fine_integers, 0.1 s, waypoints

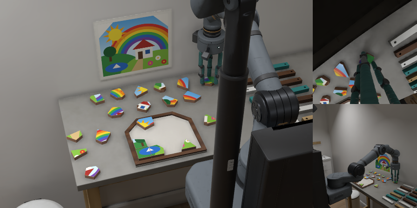R 676 -83 804, 0 0 -100, 16 -99 0, 44. Base. Camera -728 488 1947, 74 -19 -64, -27 -96 -2
67635,-8250,80440,-31283,-2554,-2,4353,0,0,0

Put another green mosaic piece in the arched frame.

67574,-8162,81873,-31281,-2553,-27,512,52,-11,0
